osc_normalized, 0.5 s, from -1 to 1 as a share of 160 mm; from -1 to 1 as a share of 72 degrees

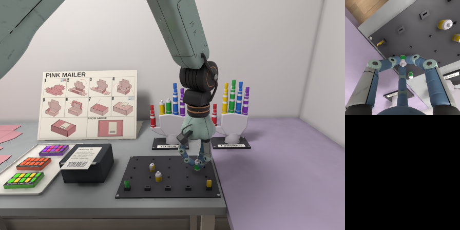R 457 -71 56, 1 0 -100, 52 85 0, 12, tips 0 -14 145, 13 8 146, -12 7 146. Base. Camera -16 -276 400, 80 48 -36, 51 -86 -3

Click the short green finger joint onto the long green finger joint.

[0.184, 0.327, 0.526, 0.000, 0.000, 0.000, 1.00, 0.000, 0.000, 0.000, 0.000, 0.000, 0.000, 0.000, 0.000, 0.000, 0.000, 0.000, 0.000]
